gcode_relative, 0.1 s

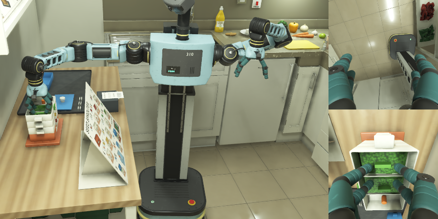R 350 -643 161, -12 -3 -99, 16 -99 1, 39, tips 19 -28 131, 19 28 132, -19 27 131, -19 -27 131. L 260 309 325, 0 0 -100, -8 -100 0, 112, tips 19 66 131, 19 -66 131, -19 -66 131, -19 66 131. Base. Camera 1693 -140 927, -87 4 -49, 2 100 4

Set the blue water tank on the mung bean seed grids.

T1 G91 G1 X-3.7 Y-1.2 Z14.1 A0.1 B-0.2 C-1.0 S77.3
T1 M100 (thumb) 0.0 -11.6 0.0
T1 M100 (index) 0.0 12.4 0.0
T1 M100 (middle) 0.0 12.1 0.0
T1 M100 (ring) 0.0 -12.0 0.1
